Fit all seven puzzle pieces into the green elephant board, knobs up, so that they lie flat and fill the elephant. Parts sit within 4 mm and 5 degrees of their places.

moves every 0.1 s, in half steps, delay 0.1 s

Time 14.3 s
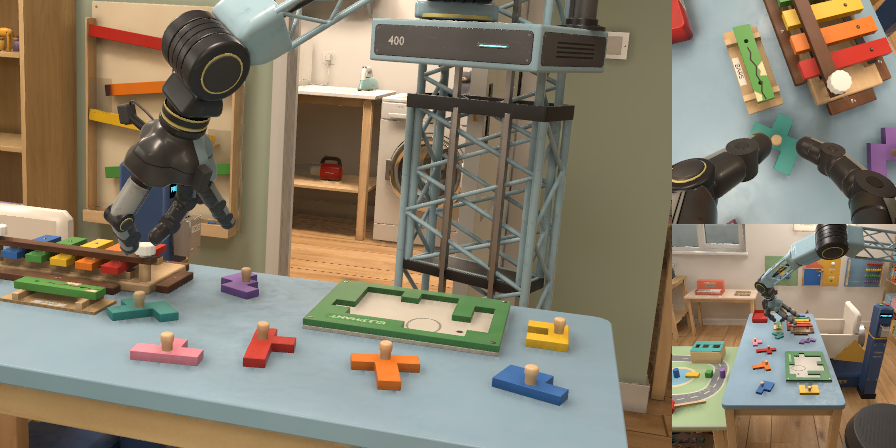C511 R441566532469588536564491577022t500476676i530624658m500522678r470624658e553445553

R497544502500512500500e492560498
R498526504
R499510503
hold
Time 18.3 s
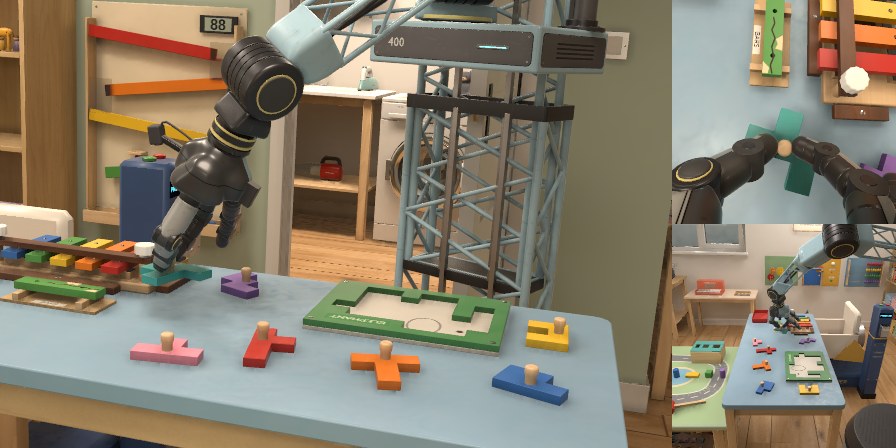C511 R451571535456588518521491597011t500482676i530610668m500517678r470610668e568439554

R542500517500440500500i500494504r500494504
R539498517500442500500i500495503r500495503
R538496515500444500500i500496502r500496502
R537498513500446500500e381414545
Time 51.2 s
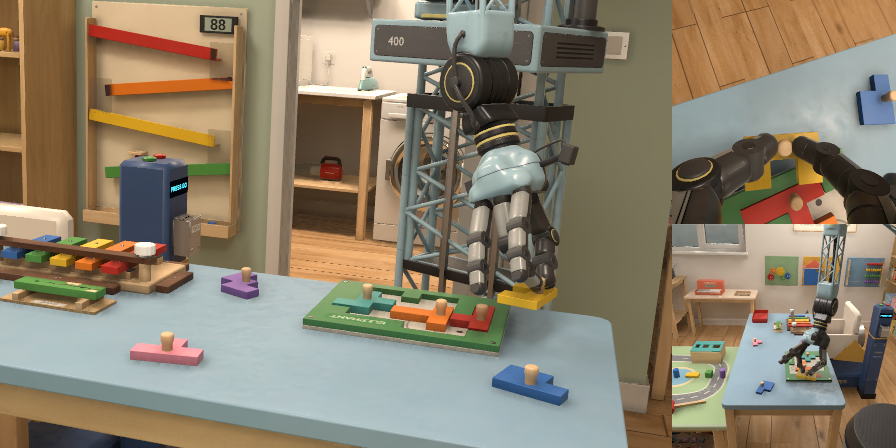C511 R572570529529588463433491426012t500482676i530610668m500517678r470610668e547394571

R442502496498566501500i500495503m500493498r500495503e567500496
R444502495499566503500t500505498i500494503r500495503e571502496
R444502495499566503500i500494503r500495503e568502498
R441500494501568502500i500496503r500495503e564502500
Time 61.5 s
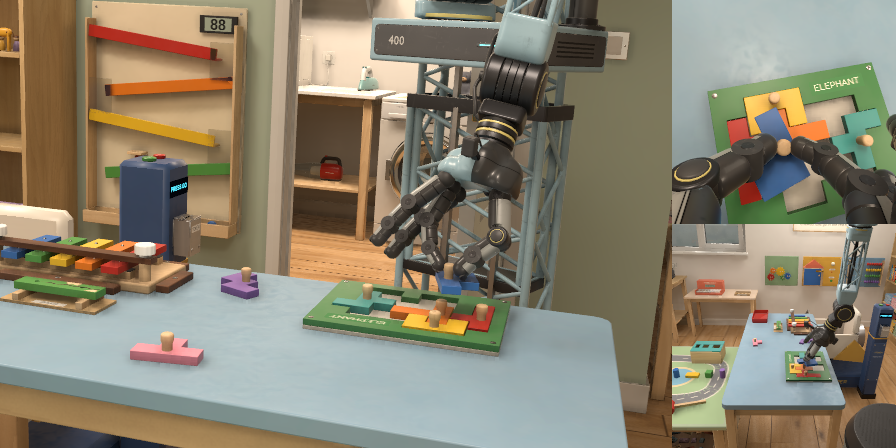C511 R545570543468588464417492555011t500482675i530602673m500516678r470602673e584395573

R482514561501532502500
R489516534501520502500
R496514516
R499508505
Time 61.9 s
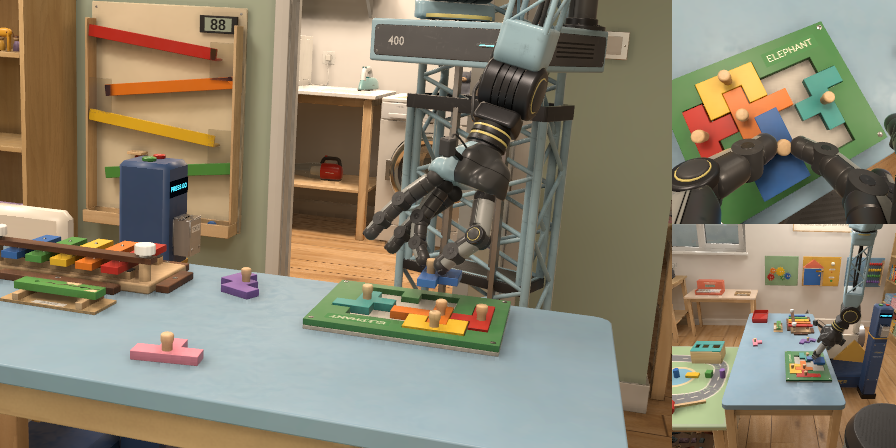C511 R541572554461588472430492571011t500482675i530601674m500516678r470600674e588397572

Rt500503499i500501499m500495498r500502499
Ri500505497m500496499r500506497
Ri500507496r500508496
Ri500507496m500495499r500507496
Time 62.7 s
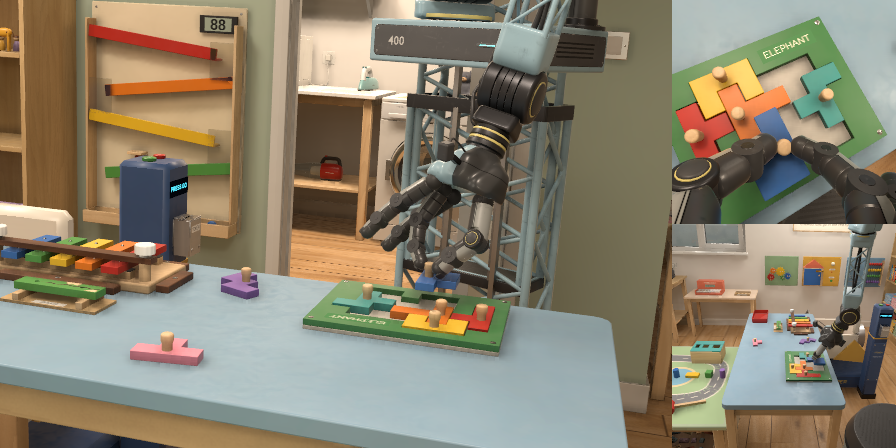C511 R541574554461588473430491571011t500482675i530609669m500516678r470609669e589398572

R499526498502500496500
R498526501
R498518501
R500512500
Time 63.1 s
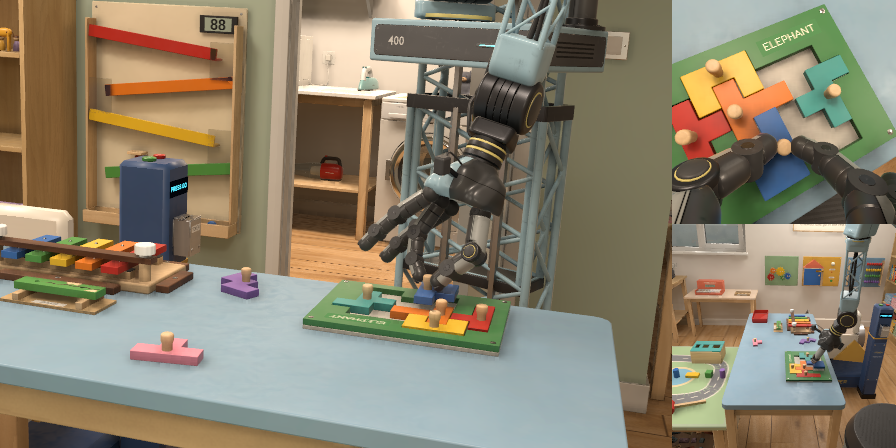C511 R541579554463589474430491570011t500482676i530609669m500516678r470609668e586402569

R500508500
R498508501
R498510501
R500510500
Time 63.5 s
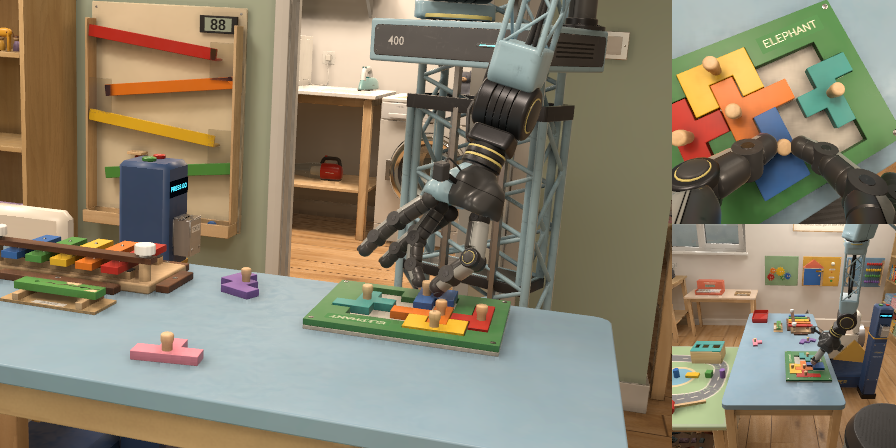C511 R541581554463589474430491570011t500482676i530609669m500516678r470609668e585404568

R500510500
R500508500
hold
hold
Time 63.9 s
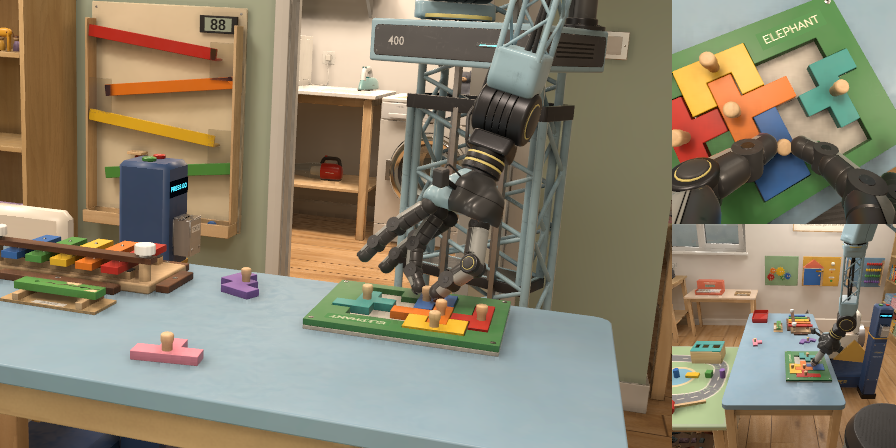C511 R541583554463589474430491570011t500482676i530609669m500516678r470609668e585406567

hold
R499502503t500501500m500497499
Rt500501500m500499500
Rt500499500m500501500
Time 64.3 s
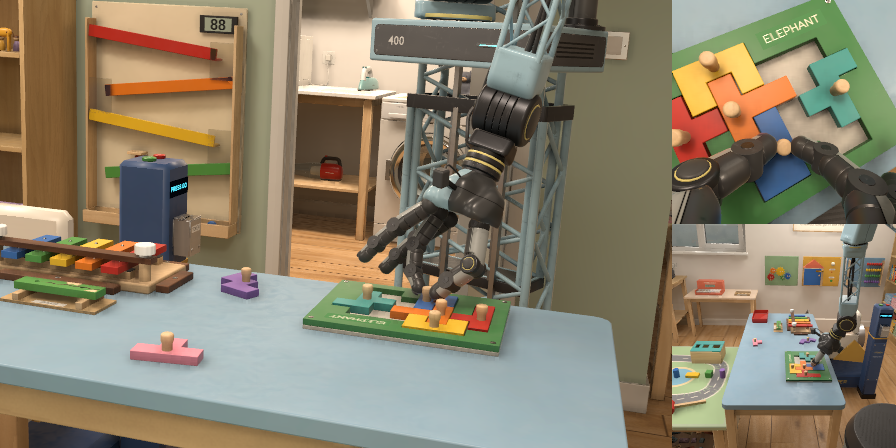C511 R541583554463589474430491570012t500481676i530609669m500516678r470609668e585406566

R500500500
Rt500498500m500502500
Rt500498500
Rt500495500m500504500
Rt500494500
hold
Rt500496500
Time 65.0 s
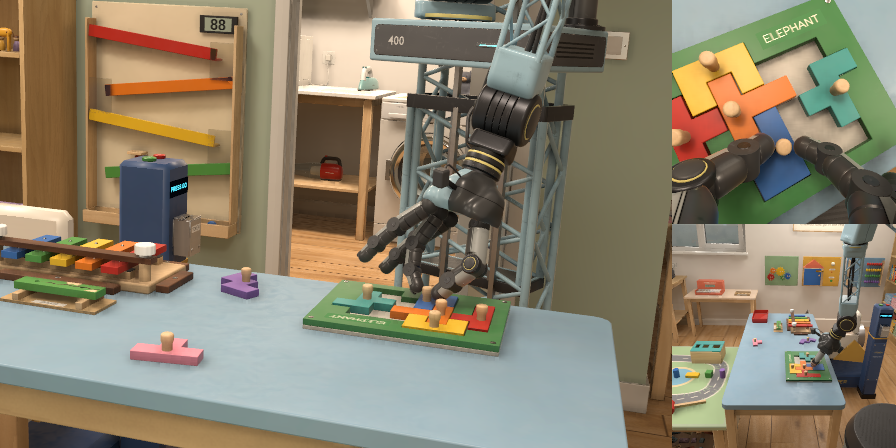C511 R541583554463589474430491570019t500478675i530609669m500520679r470609668e585406566

R500494500t500497500
R498484501
R494462501500502500500t500500501i500504497r500504497
R486446504500506500500t500502500i500510493r500510493e513450531
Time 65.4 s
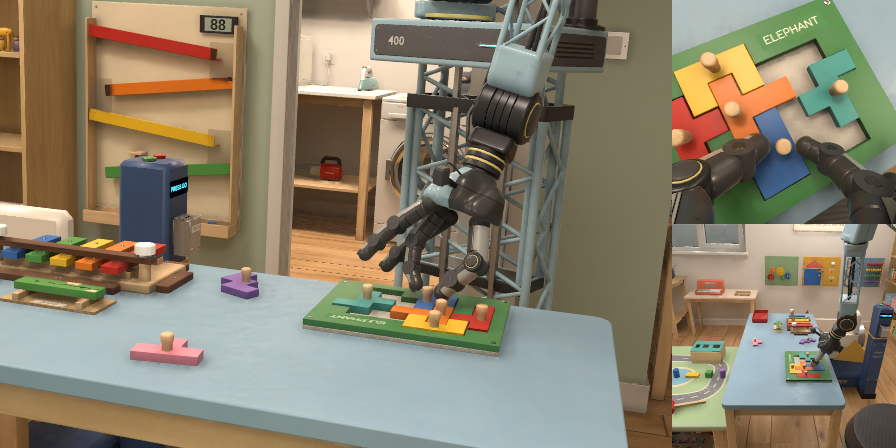C511 R541581554463589474430491570024t500474675i530609669m500522679r470609668e585405567

R467446507500518500500i500511492r500511492e512452530
R445458513501532502500t500502500i500510493r500510493e505466520
R418476517501546502500i500507495m500500499r500507495e494488506
R398492524500556500500e498512492
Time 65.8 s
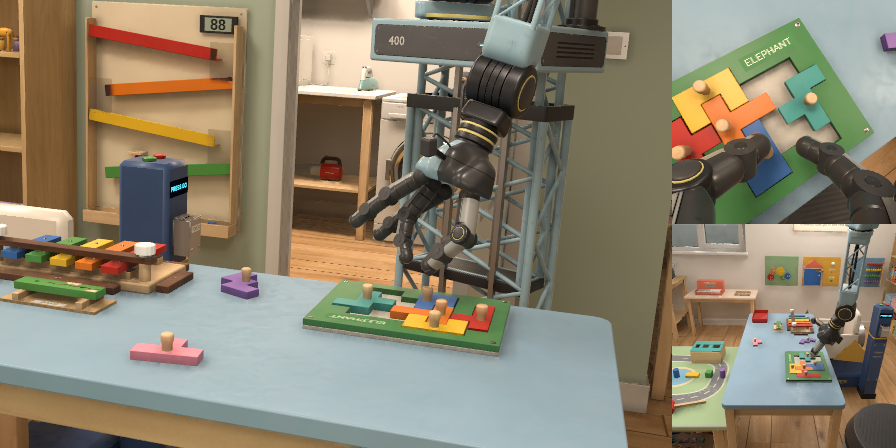C511 R535571556460589479439491578023t500475676i530620661m500522679r470620661e585396572

R389500527500562500500e510530485
R386500526501564502500i500502498r500502498e533550481
R386502526503562501500r500502498e560574477
R388500523501562502500e575600471
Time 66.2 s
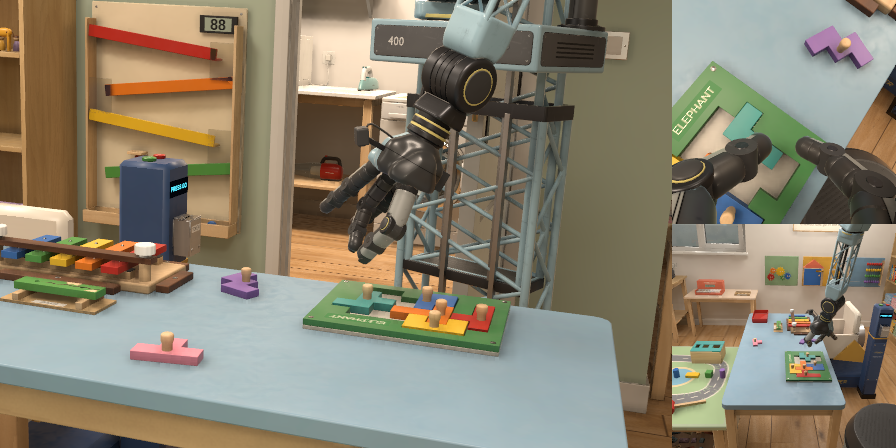C511 R513570561455589497476491597022t500476676i530622659m500521678r470623659e585400570

R387500524501562502500r500503497e563620466
R385498525501562502500r500503497e536624463
R389502524501558502500e499614462
R400504523501552502500e470594464
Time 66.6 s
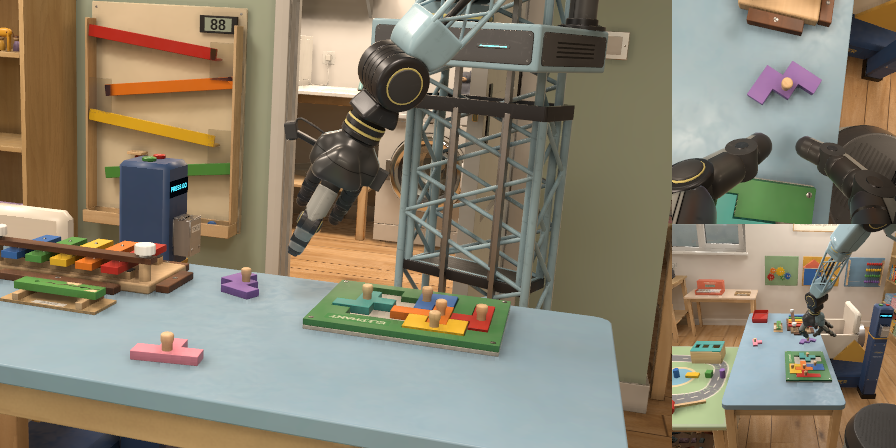C511 R490570567458589517520491598022t500476676i530623659m500521678r470623659e594421563

R425512518501538502500
R450516513501524502500
R478514506501512502500
R492510502
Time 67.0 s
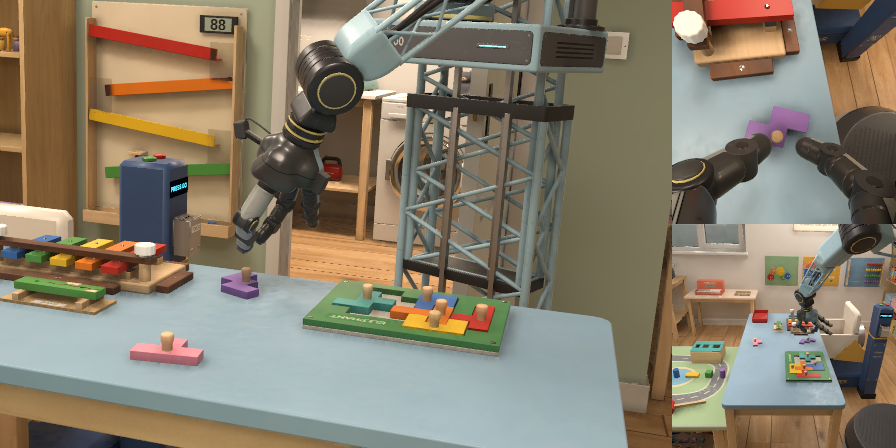C511 R474572570464589529547491588022t500476676i530623659m500521678r470622659e588437557

R498506501500500500500
hold
hold
hold
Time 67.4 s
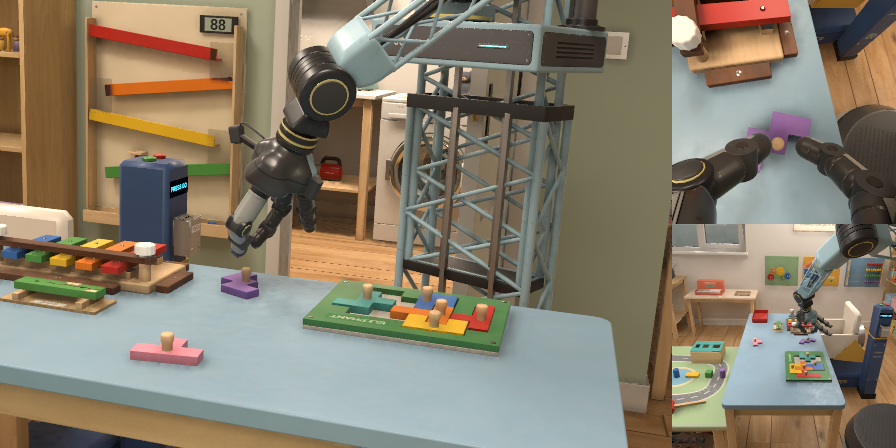C511 R473574571465589530549491587022t500476676i530623659m500521678r470622659e587439557

R500502500
R500506500
R497514499
R496522498
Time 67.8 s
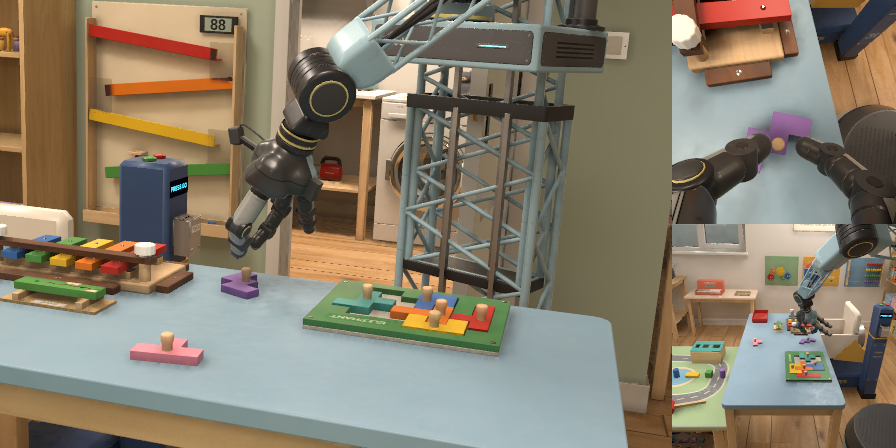C511 R473574571464589530549491587022t500476676i530623659m500521678r470622659e587439556

R495530499
R497534499
R498534501
R500528500
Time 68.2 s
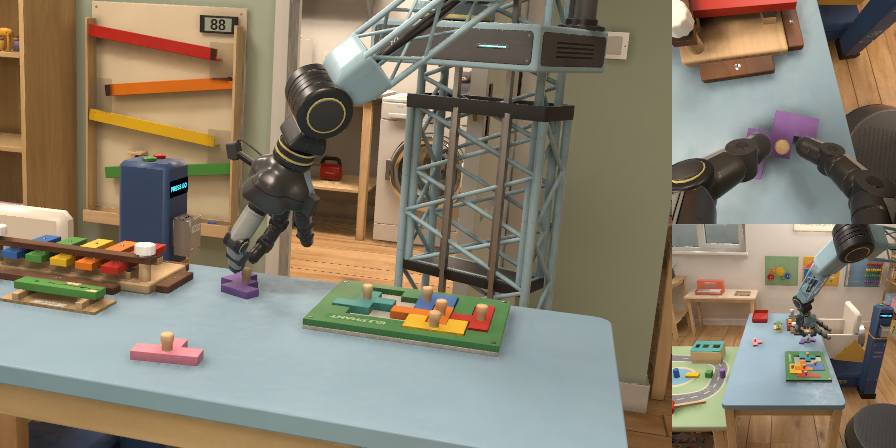C511 R472581570465589530549490587022t500476676i530623659m500521678r470622659e585443555

R500518500
R500510500
hold
R501502502
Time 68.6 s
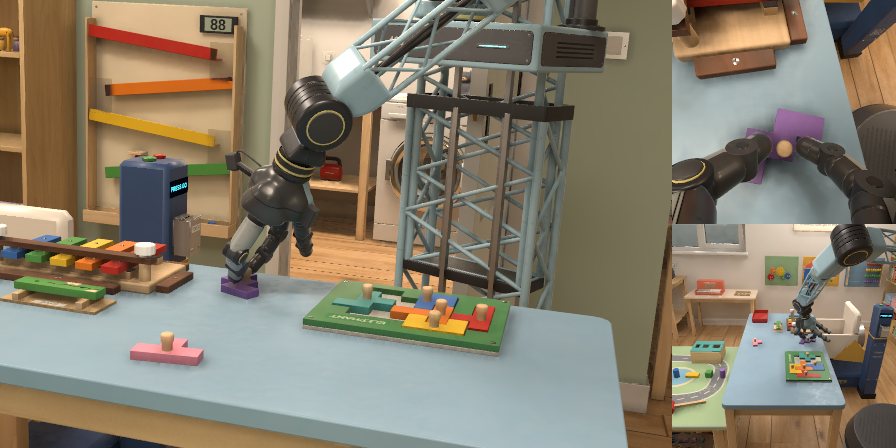C511 R472584570464589530549491587022t500477676i530623659m500521678r470622659e584446555

hold
hold
Rt500503500i500502498m500497500r500503498
Rt500505500m500496500
Rm500496500
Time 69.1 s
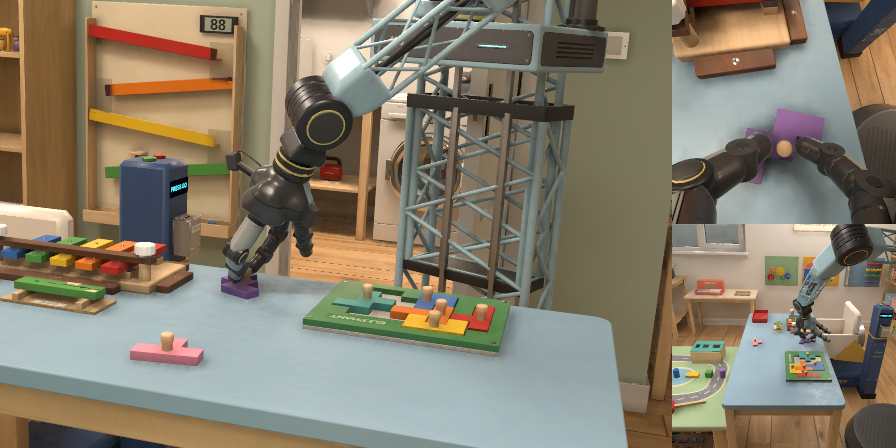C511 R472584570464589529549491587021t500477676i530623659m500521678r470623659e583446555

Rt500504500m500496500
Rt500504500m500496500
Rt500504500m500501500
Rt500501499m500498499
Rt500503498i500500499m500493497r500495504
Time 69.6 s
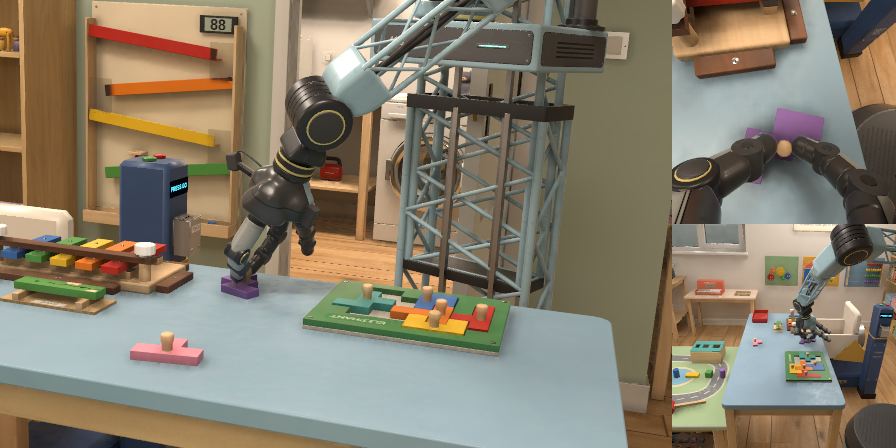C511 R472584570464589529549491587013t500482676i530622660m500518678r470625657e584446555

R500498500i500496504m500491497r500493506
R500490500t500503499i500494505r500492506
R500470500t500502500i500496503m500496499r500492506
R503446501500496500500m500498499r500492506
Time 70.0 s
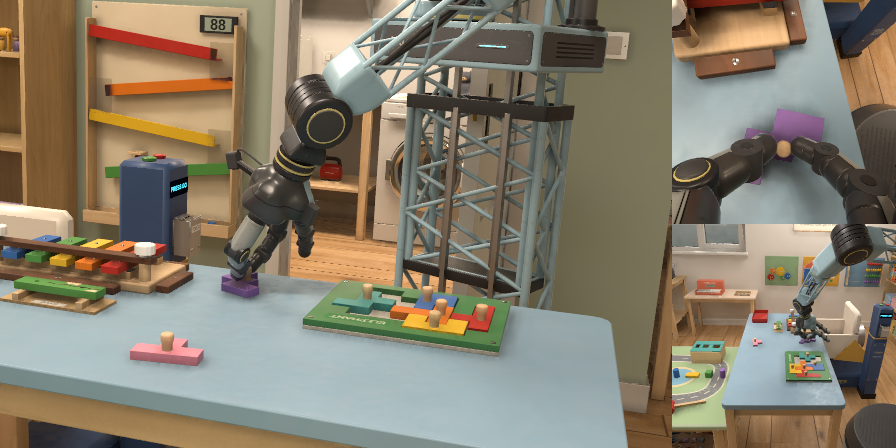C511 R472583570464589529549491587011t500481675i530617664m500516677r470617663e584445555

R508436498500486500500
R515444498500472500500i500499500r500496503
R521464497500462500500i500499501m500496499
R524484498500456500500i500498501
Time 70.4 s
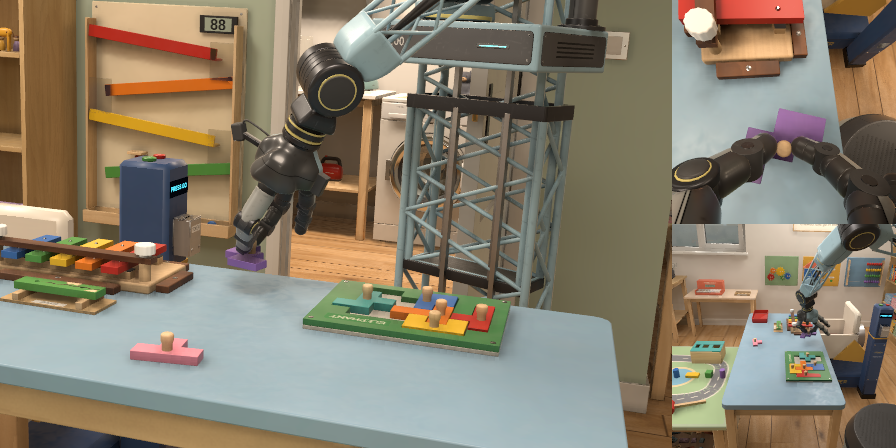C511 R474571570461589524536491593012t500481676i530614666m500517677r470611668e586433557

R524496498500454500500t500503499i500497502m500495499
R521498497500458500500t500504498i500499501m500494498r500498501e420406521
R518498499500466500500t500505498i500496502r500496503e405414523
R516498500500472500500i500496503m500493498r500494504e392422525
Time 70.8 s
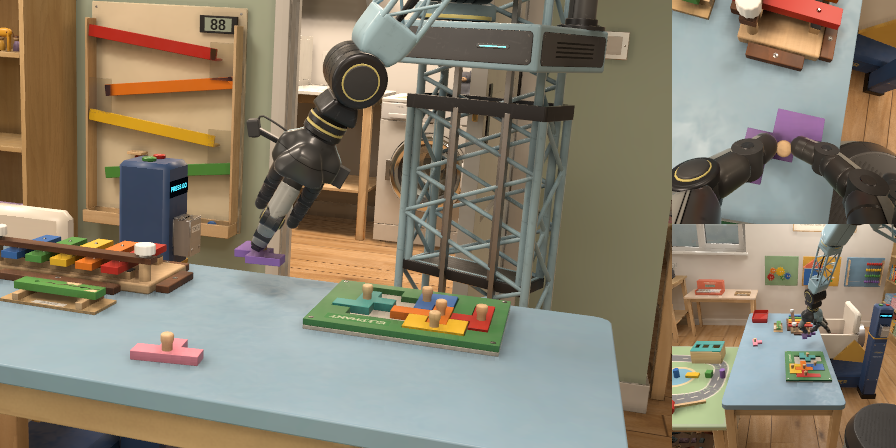C511 R479570569455589512507490599011t500482676i530613667m500516678r470609669e575414561

R515498498500474500500i500497502r500494504e387432528
R516498495499470498500i500496503r500496502e399446528
R520498498499464498500i500498501
R525498495497456499500r500498501
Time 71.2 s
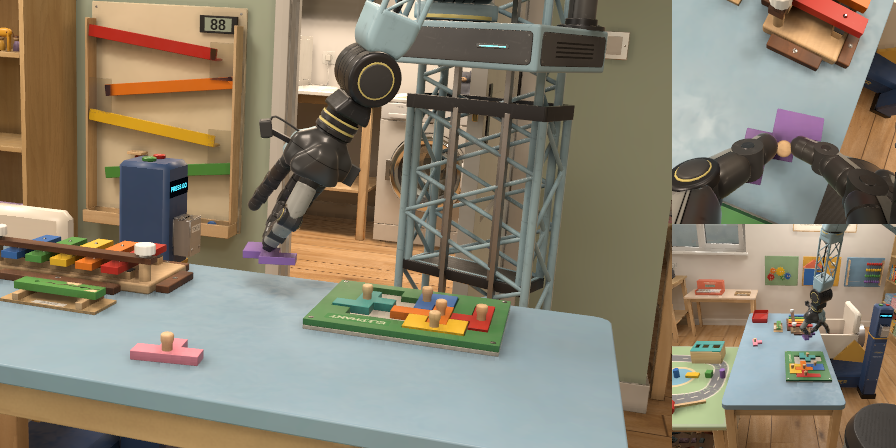C511 R482570569454589503486490598011t500482675i530608670m500516678r470603673e555401566

R526500497497450499500r500497501
R530500496499442498500i500498501
R534500494500436500500
R534500494499432498500i500497502
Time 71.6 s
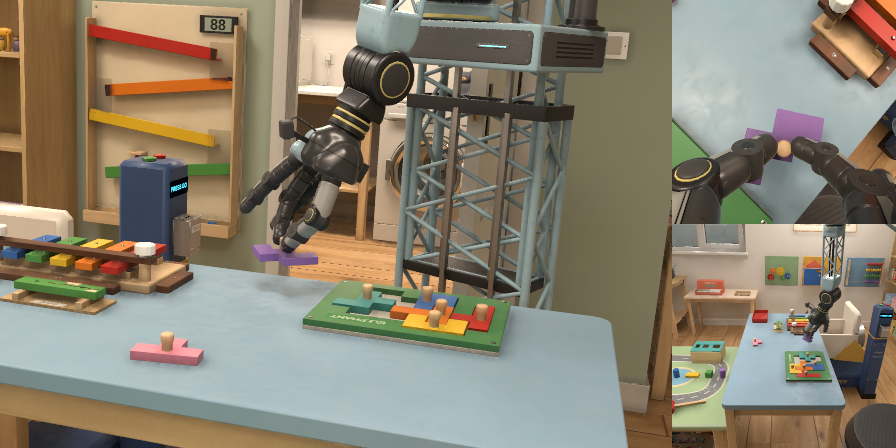C511 R488570567456589485451490586011t500482675i530606671m500516678r470600674e537394572

R535500496499432498500e438498520
R533500497499432498500e447500517
R533502497499432498500
R533502497499434498500
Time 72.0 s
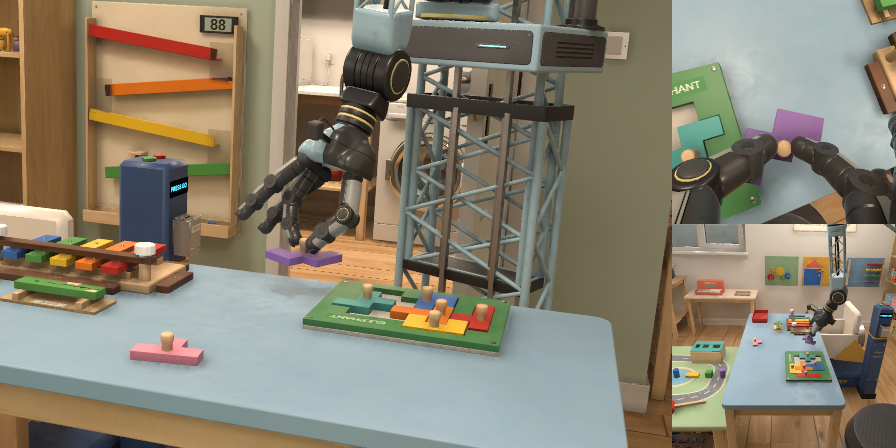C511 R496570565468589467416490554011t500482675i530604673m500516678r470600674e526393576

R529502497499434498500
R530502496499432498500
R530502496500432500500e454502520
R529502495502432499500e460500518
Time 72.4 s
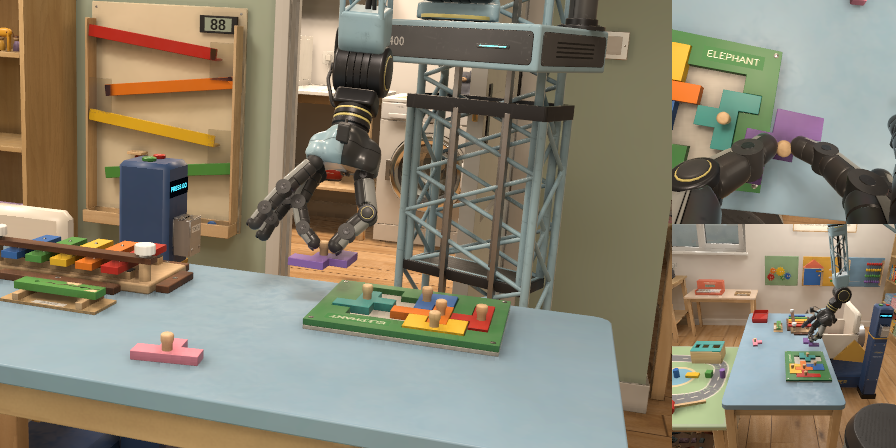C511 R503570563487589455401490510011t500482675i530603673m500516678r470600674e516394579

R529502495502432499500e459498521
R528502493501432497500e457498522
R528502496501432497500e458498524
R528502493502434499500e459498526
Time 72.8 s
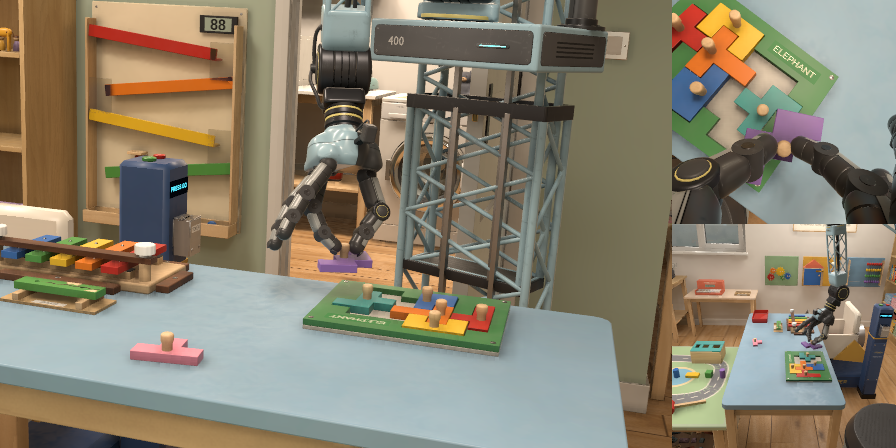C511 R510570562509589454407490463011t500482675i530603673m500516678r470600674e510393583

R528502493500434500500e462498522
R526502492500436500500
R526502492502438499500
R526502492503440501500e501504497
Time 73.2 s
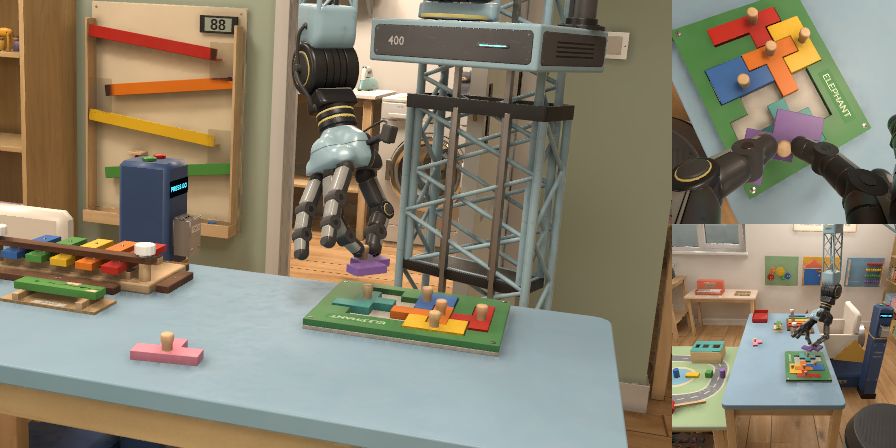C511 R517570560528588463433490426011t500482675i530603673m500516678r470600674e503393587

R526502492503440501500e538506474
R527504491503442501500e551510464
R527506491502444499500
R519508494500454500500
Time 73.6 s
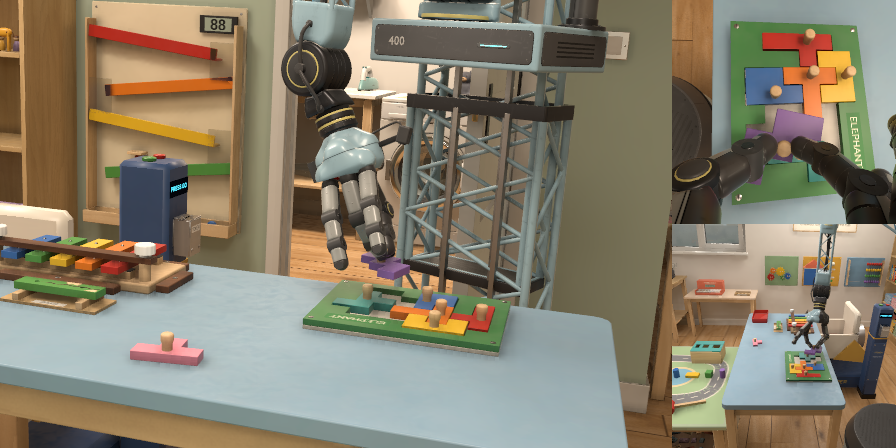C511 R523570558541589478469491405011t500482675i530603673m500516678r470600674e508394583

R516514495500468500500
R510514497501484502500
R502510499501494502500
R498504501500498500500t500503499i500501499m500496498r500502499
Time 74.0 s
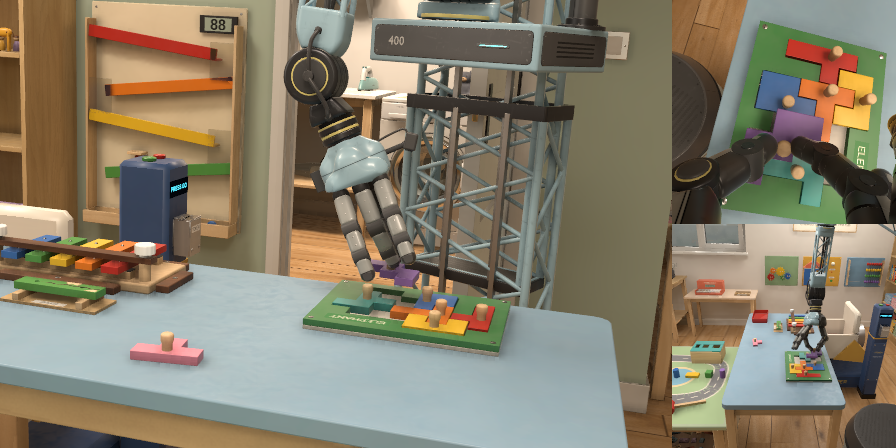C511 R526573557544589487488491401011t500482675i530603673m500516678r470600674e512397579

Rt500502499i500503498r500505498
Ri500504497r500507496
R500500500i500504497m500496499r500507496
Ri500504497r500505497
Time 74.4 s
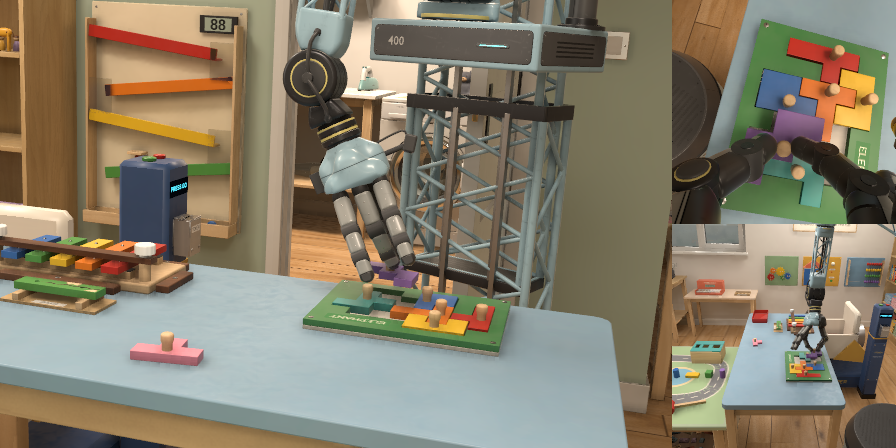C511 R526573558544589487489491401012t500481676i530606671m500516678r470605671e513397578

R500502500
R502504499
R503510501499500498500
R503514501
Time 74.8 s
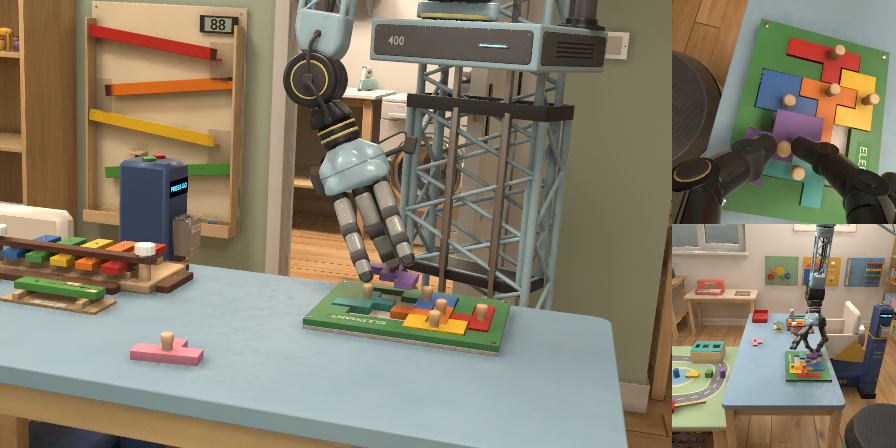C511 R526574557544589487489491401012t500481675i530609668m500516678r470609669e512398578

R501520502499500498500i500501500r500501499
R500520500499500498500
R500520500
R500514500
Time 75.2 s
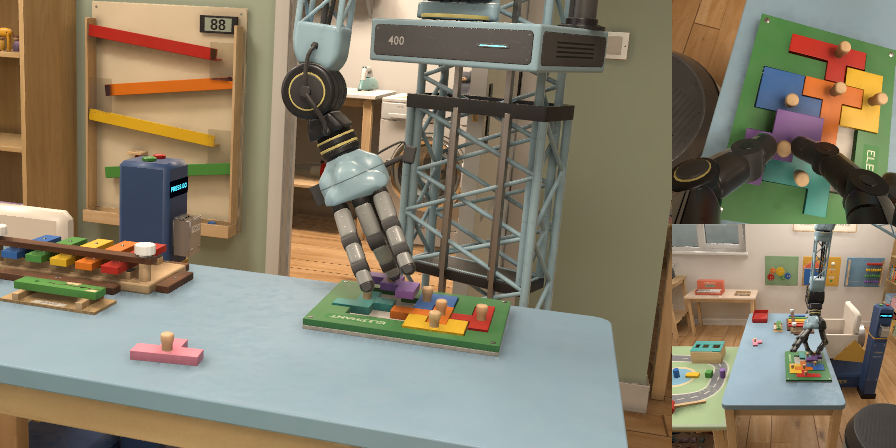C511 R526578558546588486489490401012t500481675i530611668m500516678r470609668e510402577

R500510500
R500508500
R500508500
R501510502
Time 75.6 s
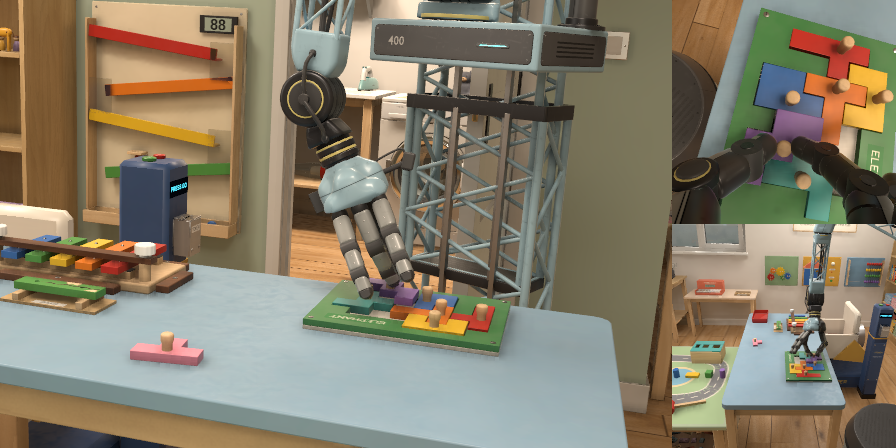C511 R526580558546588486489490401012t500481675i530611668m500516678r470610668e509404576

R501510502
R500510500
R500508500
R500506500
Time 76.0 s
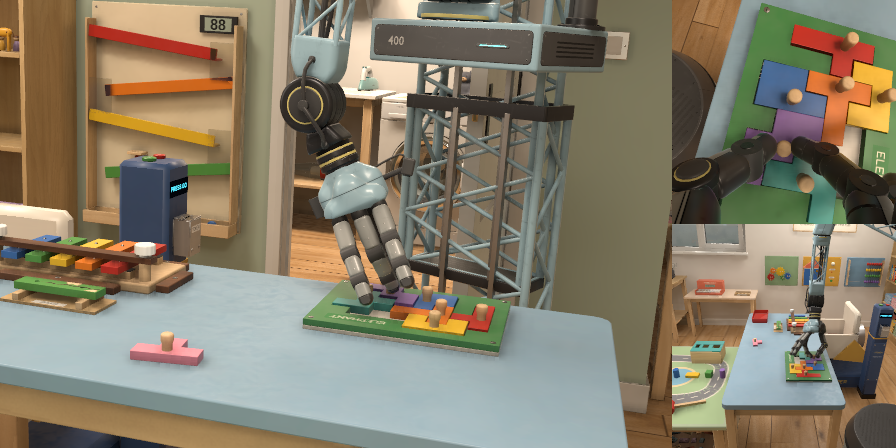C511 R526582558546588486489490401012t500481675i530611668m500516678r470610668e508406575

R500504500
hold
hold
Ri500500499
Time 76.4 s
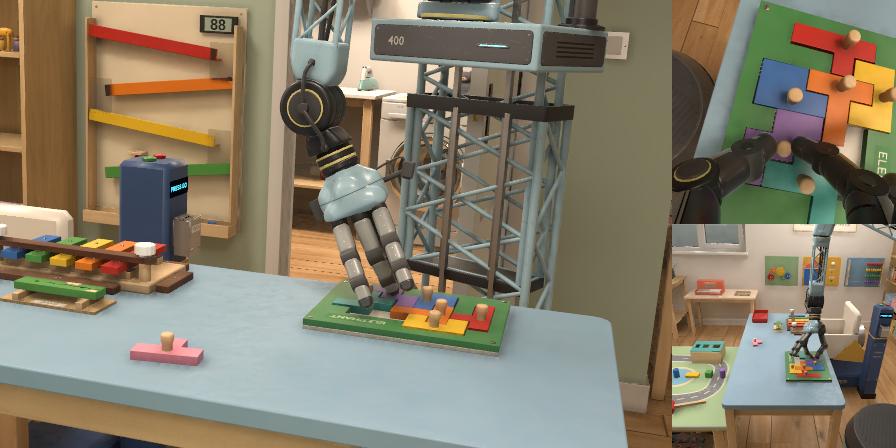C511 R526583558546588486489490401012t500481675i530611668m500516678r470610668e508407575

R500502500t500501500m500498500
Rt500499500i500501500m500501500
R500500500i500501500
Rt500498500m500501500
Rt500498500m500501500
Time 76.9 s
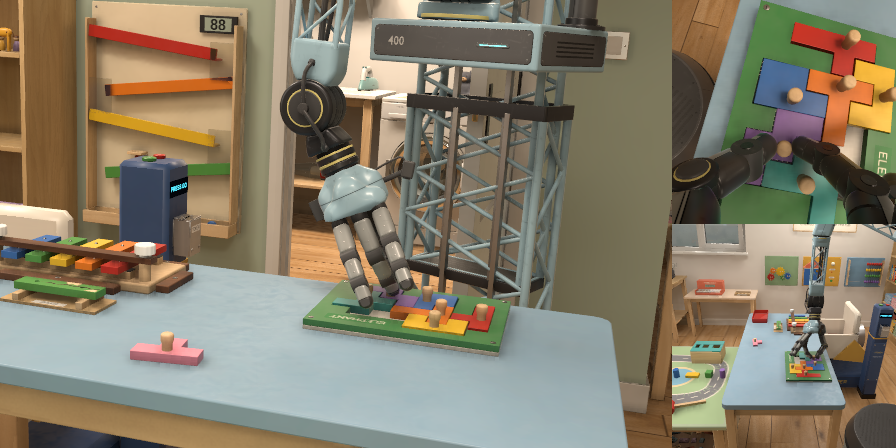C511 R526583558546588486489490401013t500481675i530612667m500518678r470610668e508407575

Rt500497500m500503500
Rt500495500
hold
R501498502t500496501
R501492502t500496501
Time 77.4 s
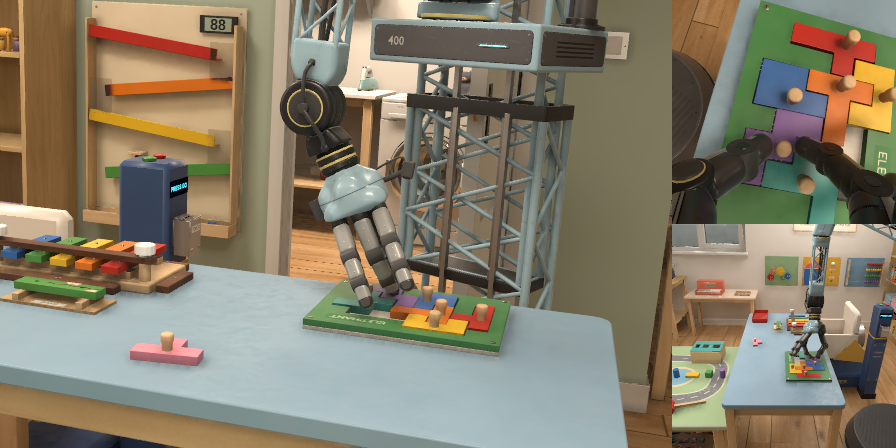C511 R527583558546588486489490401020t500477675i530611668m500520678r470610668e508407575

R500482500t500498501i500501499m500501500r500501499
R495460496500502500500t500501500i500507495r500508495
R487444489500508500500t500501500i500510492r500510493
R468446472500522500500i500510492r500510493
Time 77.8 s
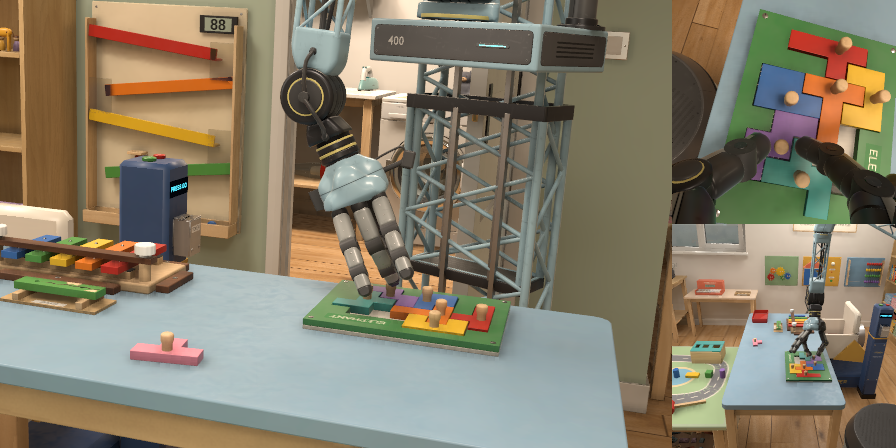C511 R526577557545588486488490401022t500475676i530614666m500521678r470614665e509403576

R446460455502536499500i500508494r500507494
R425478434501550497500i500505496r500505496e477490520
R413492421499558498500r500503497e467506514
R406500416500564500500i500501499r500502498e469510511
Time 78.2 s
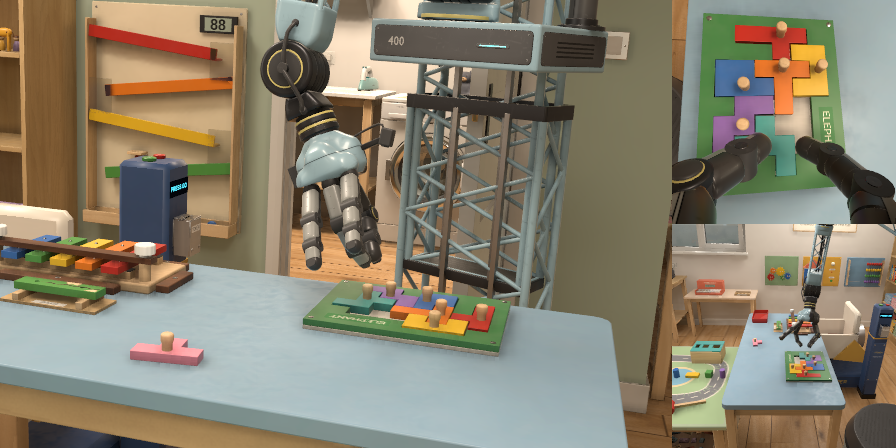C511 R514570547540588474461491408022t500476676i530624658m500521678r470623658e509397581

R404500412498566501500e475512505
R405500411498566501500
R404498412498566501500
R402498413498568501500
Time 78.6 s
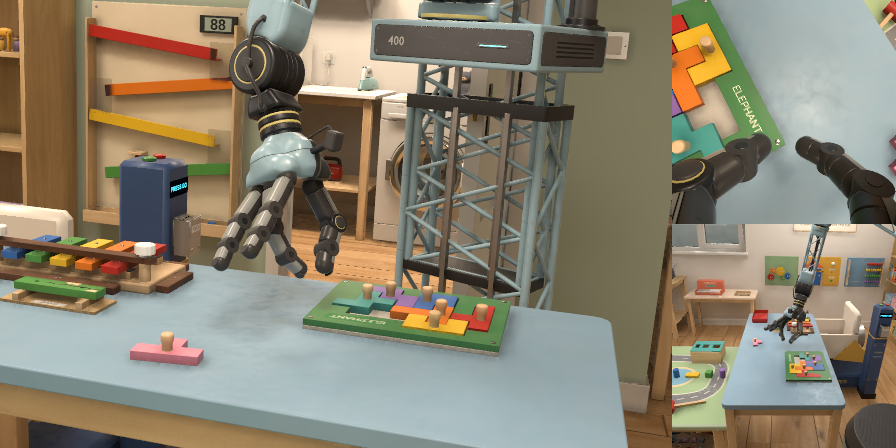C511 R495570528525588460425492435022t500476676i530623658m500521678r470624657e505399582

R404500412498568501500
R405500411498568501500
R407500410499566503500
R412500415499562503500
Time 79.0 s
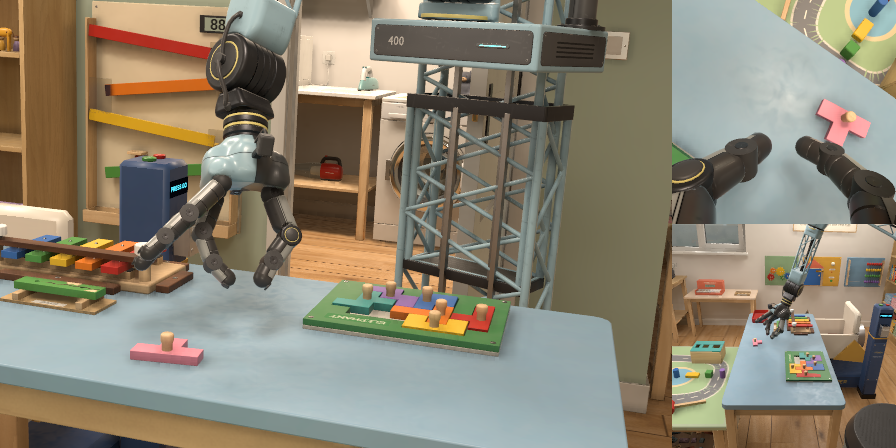C511 R475570511505588453403492476022t500476676i530623658m500521678r470624657e502403581

R418502422499558503500e502534480
R437508442498544501500
R461514460498528501500
R479514480499514503500
